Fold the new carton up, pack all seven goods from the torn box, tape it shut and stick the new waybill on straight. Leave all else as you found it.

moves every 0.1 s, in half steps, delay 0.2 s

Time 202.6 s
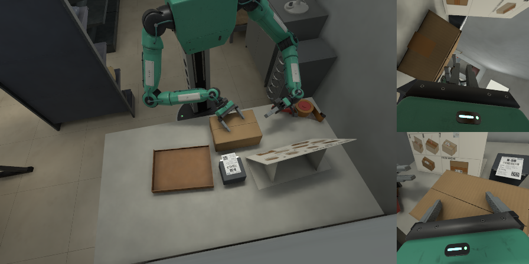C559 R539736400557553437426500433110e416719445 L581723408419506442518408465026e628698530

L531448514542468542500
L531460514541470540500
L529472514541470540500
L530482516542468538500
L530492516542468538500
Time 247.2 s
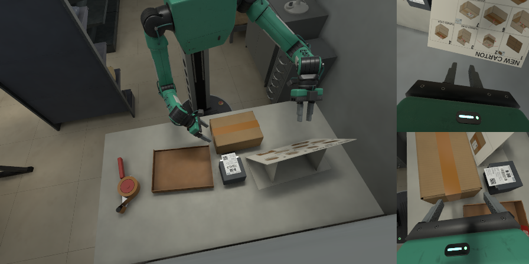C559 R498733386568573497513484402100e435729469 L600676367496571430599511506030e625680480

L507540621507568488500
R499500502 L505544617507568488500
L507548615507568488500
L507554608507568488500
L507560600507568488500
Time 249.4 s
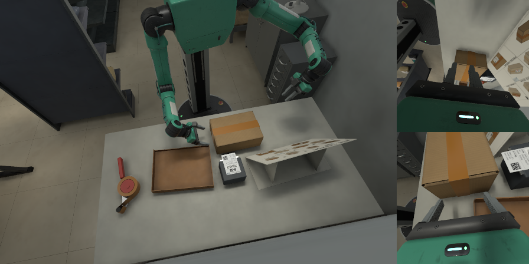C559 R495744389573567514519500402100e433729469 L604711426451587490519500402030e643676523

R536524510
R534516509
R534508511
R537502512 L497498503
R544500516
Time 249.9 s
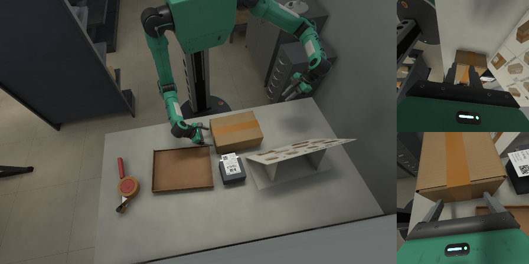C559 R503749390573567515520500402100e437729470 L604711426451587490519500402030e643676523

R551498518
R554498520
R551498518
R549498519
R551498518
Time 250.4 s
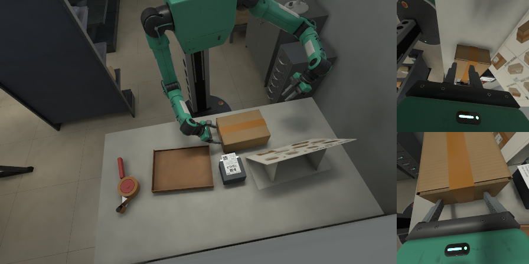C559 R515749394573567515520500402100e443729472 L604711426451587490519500402030e643676523

R554498520
R552498520500502500500
R552498520
R545496518
R511486509
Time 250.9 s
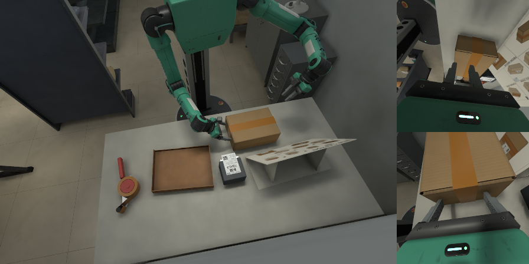C559 R527749398573567515520500402100e451728474 L604711426451587490519500402030e643676523

R477478499
R470484496
R485492498
hold
hold
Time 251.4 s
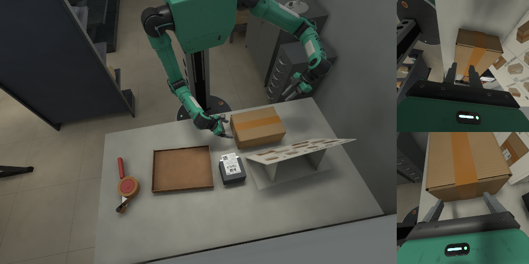C559 R531746400573567514519500402100e452728475 L604711426451587490519500402030e643676523

R483472465489504514500
R470444427476510530460
R473436408466514539460
R483450409461516539460
R494462416457518538460
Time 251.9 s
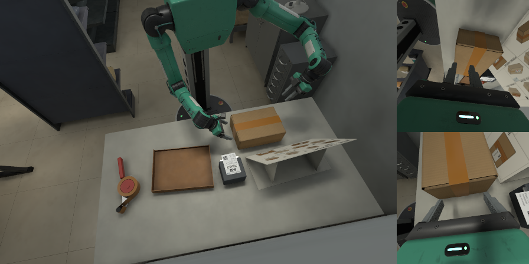C559 R528741393566575506517494402097e452727469 L604711427451587490519500402030e643676523

R501474427454518534472
R505482440450516529500
R506484448447516526500
R501482460445514525500
R496478472444512521500e481506508
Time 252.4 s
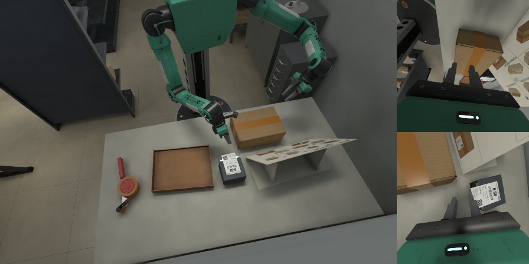C559 R527732372537587466509460409028e453724456 L604711426451587490519500402030e643676523

R485466486442510517500e467510516
R475458495445508512500e462512520
R482470501464504506500e475508514
R490488501
hold
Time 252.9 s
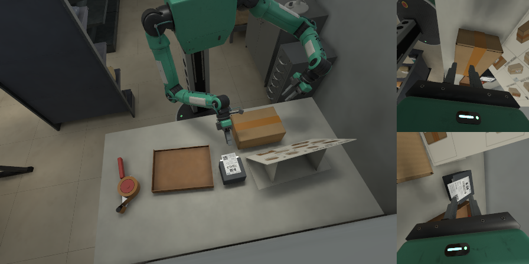C559 R525725365517563425511423438028e447726459 L604711426451587490519500402030e643676523

R498500501
R499504502
R497526503494500500500
R497550503489500497500
R495566506486502496500e475508528
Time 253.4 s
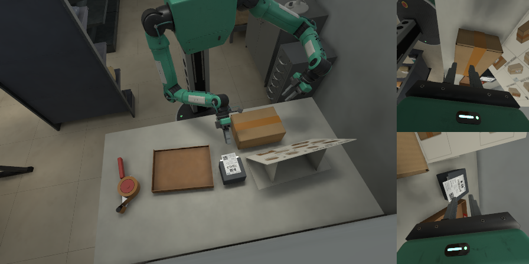C559 R524724365516559421512419442028e445726460 L604711426451587490519500402030e643676523

R497564503486502496500
R497560497487500498500
R500550492489498499500
R503534480
R504518472
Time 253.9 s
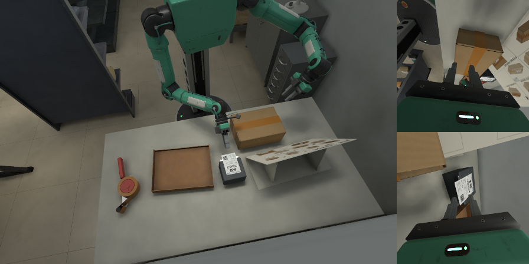C559 R524738365517550415509414451028e441728466 L604711426451587490519500402030e643676523

R505506467e512492469
R504502470500500500472e510492470
R501498483
R498492494
R498494501
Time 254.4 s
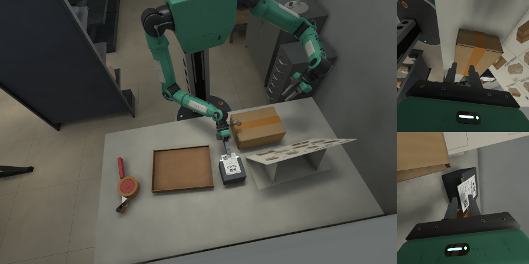C559 R525745358517547413510412454016e442727463 L604711426451587490519500402030e643676523

R497502505
hold
R497500505
R496488507
R497474509
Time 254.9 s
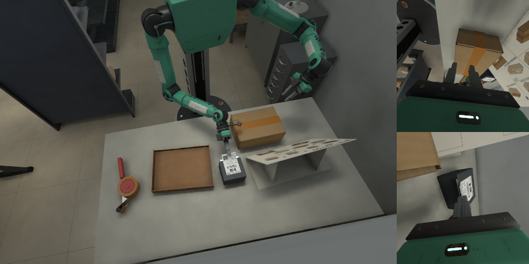C559 R525742357518546413509411455000e443727462 L604711426451587490519500402030e643676523

R497462509
R496458507e502498491
R494454514e498498494
R493450525e499500502
R493444531e500502508
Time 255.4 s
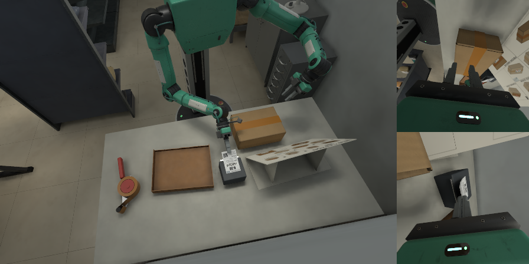C559 R525736358517547413510412454000e443727461 L604711427451587490519500402030e643676523

R491446532e502502506
R494464521e503500503
Re502500499
R498498501
hold
